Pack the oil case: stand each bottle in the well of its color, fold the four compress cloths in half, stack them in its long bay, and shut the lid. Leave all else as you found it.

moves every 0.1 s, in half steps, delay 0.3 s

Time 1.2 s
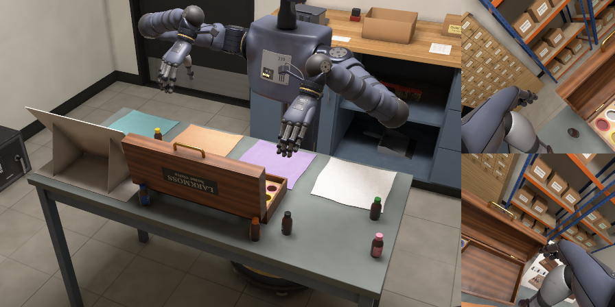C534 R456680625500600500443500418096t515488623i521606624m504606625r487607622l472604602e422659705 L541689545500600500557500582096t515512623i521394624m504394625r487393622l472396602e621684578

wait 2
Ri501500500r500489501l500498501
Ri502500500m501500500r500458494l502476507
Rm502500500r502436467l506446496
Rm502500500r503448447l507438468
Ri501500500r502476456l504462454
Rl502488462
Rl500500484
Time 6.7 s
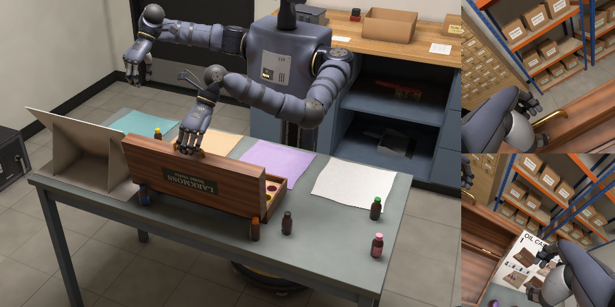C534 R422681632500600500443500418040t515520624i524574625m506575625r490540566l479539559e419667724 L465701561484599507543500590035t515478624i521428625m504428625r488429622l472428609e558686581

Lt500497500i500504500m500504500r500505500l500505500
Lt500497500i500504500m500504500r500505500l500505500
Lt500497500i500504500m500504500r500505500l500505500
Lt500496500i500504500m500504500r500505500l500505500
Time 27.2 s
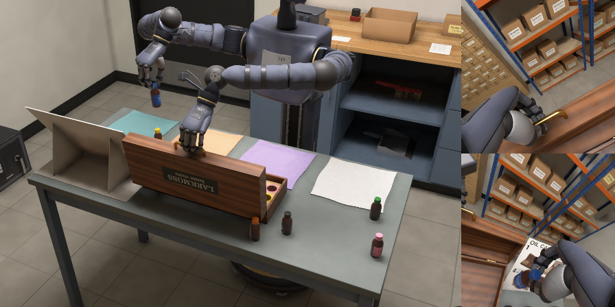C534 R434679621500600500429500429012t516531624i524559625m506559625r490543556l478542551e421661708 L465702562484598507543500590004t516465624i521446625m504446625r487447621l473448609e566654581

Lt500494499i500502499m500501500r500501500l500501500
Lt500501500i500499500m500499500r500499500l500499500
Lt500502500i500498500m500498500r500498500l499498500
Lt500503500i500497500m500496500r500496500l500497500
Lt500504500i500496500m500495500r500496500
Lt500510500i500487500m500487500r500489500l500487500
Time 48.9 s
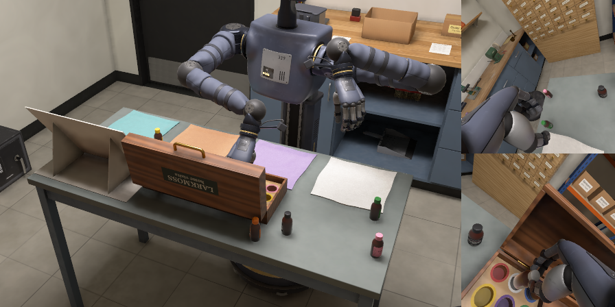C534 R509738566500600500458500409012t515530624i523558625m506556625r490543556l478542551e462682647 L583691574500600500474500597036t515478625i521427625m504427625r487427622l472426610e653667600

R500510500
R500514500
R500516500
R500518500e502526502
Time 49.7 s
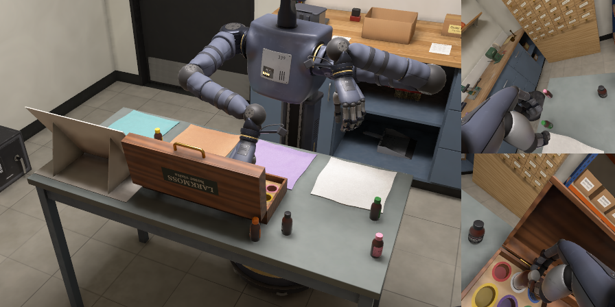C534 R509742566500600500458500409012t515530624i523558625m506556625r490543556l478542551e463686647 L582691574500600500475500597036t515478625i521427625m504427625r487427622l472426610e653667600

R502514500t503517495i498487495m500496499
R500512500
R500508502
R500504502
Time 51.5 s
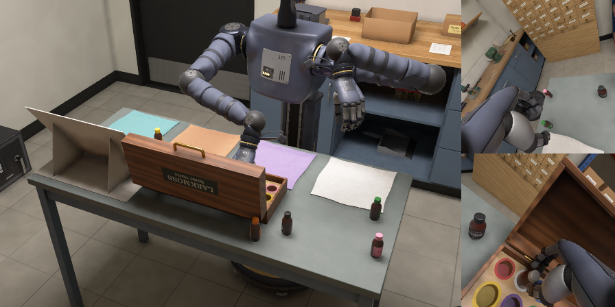C534 R509748566500600500458500409030t515523625i524567626m506567626r490541558l478541553e463691647 L582691574500600500475500597036t515478625i521427625m504427625r487427622l472426610e653667600

Rr500500502l500500502
Rr500500502
Rr500500502l500500501
Rr500500502
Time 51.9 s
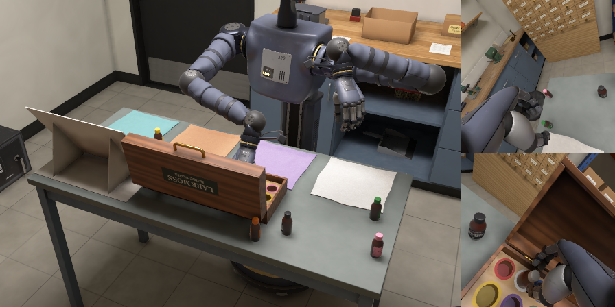C534 R509748566500600500458500409033t515523625i524571626m506570626r490540563l479539559e463691647 L582691574500600500475500597036t515478625i521427625m504427625r487427622l472426610e653667600

Rr500500502
hold
R500496500
R500488500
R500478502
R500468504
R497456508t500498500i500503500m500503500
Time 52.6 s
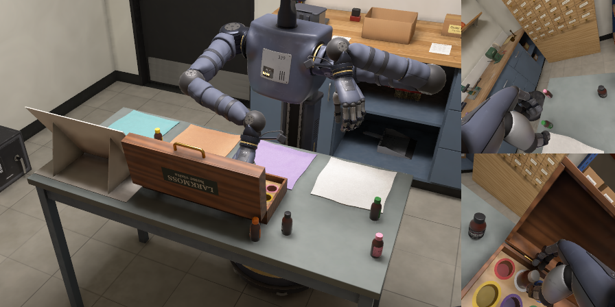C534 R509748566500600500458500409033t515523625i524571626m506570626r490540566l478539560e463691647 L582691574500600500475500597036t515478625i521427625m504427625r487427622l472426610e653667600

R489446513500502500500
R472452528500504500500
R449468546500506500500
R434482557500506500500e433496545
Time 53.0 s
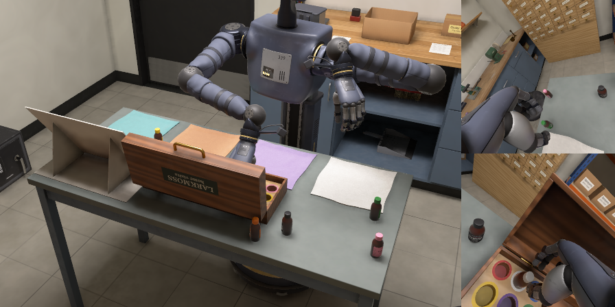C534 R509741567500600500458500409034t515523625i524571626m506571626r490540566l478539560e462687648 L583691574500600500475500597036t515478625i521427625m504427625r487427622l472426610e653667600

R425490563502508500500
R423496565502508500500
R423496565500508500500
R425496565500508500500
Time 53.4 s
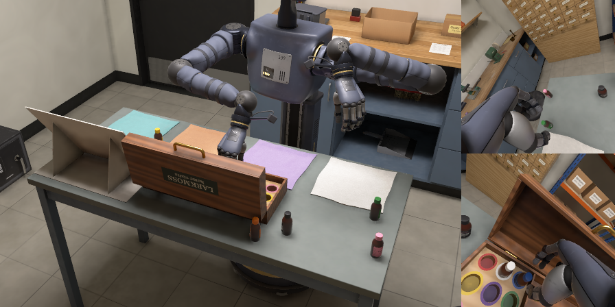C534 R499733576500600499454499411038t515521625i524574626m506573626r490540566l478539560e451683654 L583691574500600500475500597036t515478625i521427625m504427625r487427622l472426610e653667600

R423494567502508500500
R423494567502508500500
R423496565502508500500
R425496563502508500500
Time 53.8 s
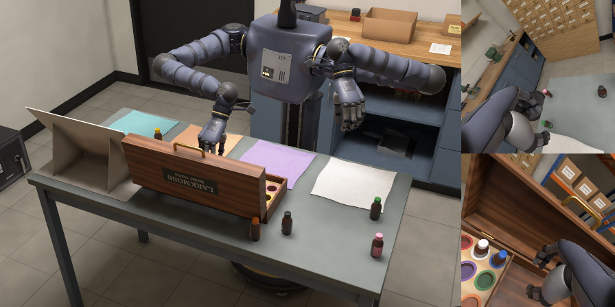C534 R483732590500600499449499414038t515521625i524574626m506573626r490540566l478539560e436683668 L583691574500600500475500597036t515478625i521427625m504427625r487427622l472426610e653667600

R425494565502508500500
R425494565500508500500
R423496563500508500500
R421498563502508500500
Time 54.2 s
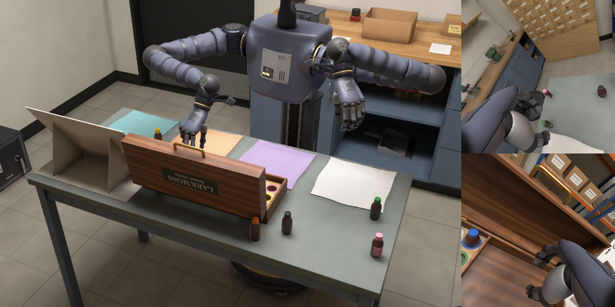C534 R466731604500600500444500417038t515521625i524574626m506573626r490540566l478539560e426681685 L582691574500600500475500597036t515478625i521427625m504427625r487427622l472426610e653667600

R422498561502510500500
R420498558500510500500
R420500558500510500500
R418502558500510500500
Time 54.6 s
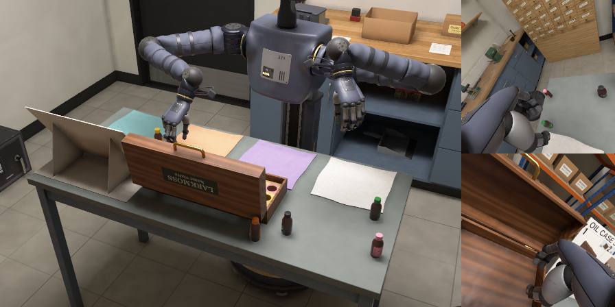C534 R450730618500600500439500421038t515521625i524574626m506573626r490540566l478539560e419680705 L582691574500600500475500597036t515478625i521427625m504427625r487427622l472426610e653667600

R418502556500510500500
R418502554500510500500
R416504554500510500500
R414504552500510500500
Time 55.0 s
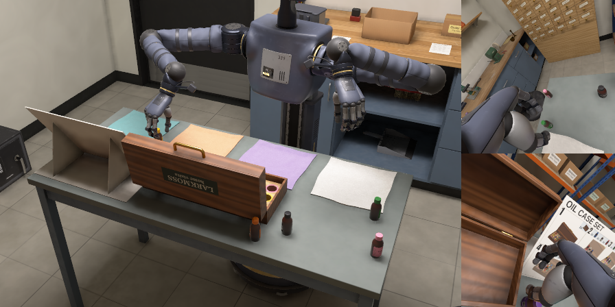C534 R432730630500600500433500426038t515521625i524574626m506573626r490540566l478539560e418680725 L582691574500600500475500597036t515478625i521427625m504427625r487427622l472426610e653667600

R414504552500512500500
R414506552500512500500
R416506550500510500500
R416506550500510502500
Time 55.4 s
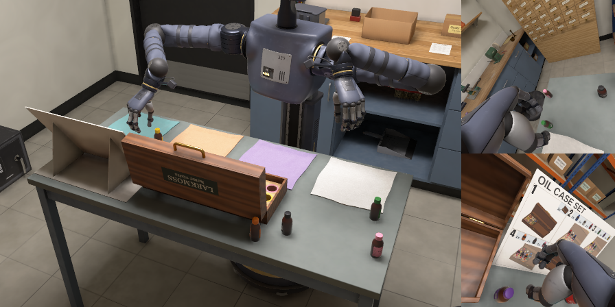C534 R414731642500600500428500431038t515521625i524574626m506573626r490540566l478539560e420680740 L582691574500600500475500597036t515478625i521427625m504427625r487427622l472426610e653667600

R414506550500512502500
R414506550500512500500
R416504550500512500500
R420504548500510500500
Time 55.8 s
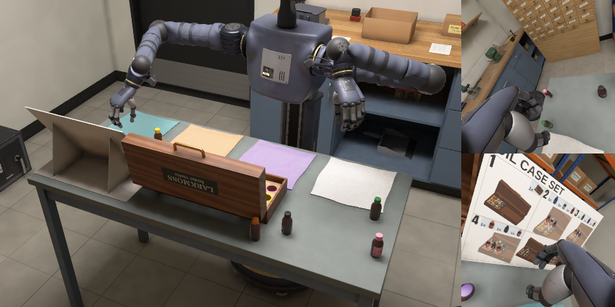C534 R395732653500600500422500437038t515521625i524574626m506573626r490540566l478539560e423680750 L582691574500600500475500597036t515478625i521427625m504427625r487427622l472426610e653667600

R427504545500510502500
R435506539500508502500
R443506534502508500500
R452512529500506500500
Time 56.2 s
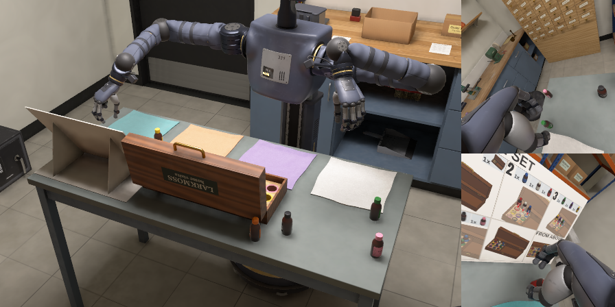C534 R377733664501600500417500444038t515521625i524574626m506573626r490540566l478539560e425680754 L582691574500600500475500597036t515478625i521427625m504427625r487427622l472426610e653667600

R462522521500504502500
R477530514500504502500
R489530507
R496524504
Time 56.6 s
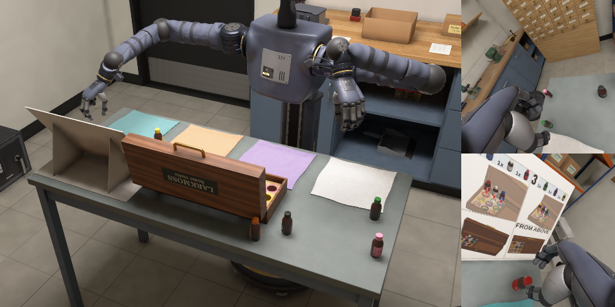C534 R364735671500600500414500448038t515521625i524574626m506573626r490540566l478539560e425680754 L582691574500600500475500597036t515478625i521427625m504427625r487427622l472426610e653667600

R498518500
R500510500
hold
R500500500
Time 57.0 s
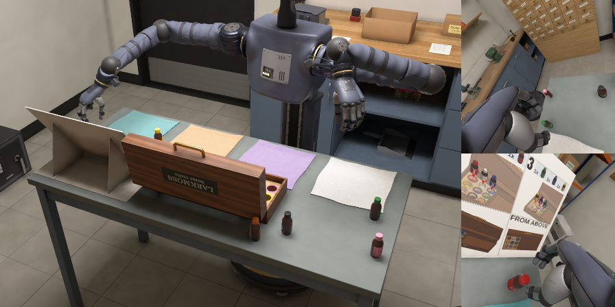C534 R361741674500600500414500450038t515521625i524574626m506573626r490540566l478539560e425681754 L582691574500600500475500597036t515478625i521427625m504427625r487427622l472426610e653667600

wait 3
R502502500
R502506500
R504514502
R504520500
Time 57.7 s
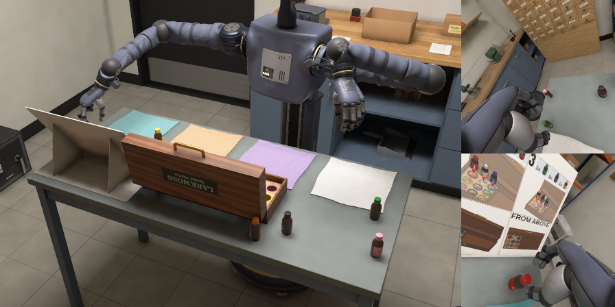C534 R361743673500600500414500450038t515521625i524574626m506573626r490540566l478539560e425681753 L582691574500600500475500597036t515478625i521427625m504427625r487427622l472426610e653667600

R504524500
R502524500
R502520500e496498496
R500516500e498496496
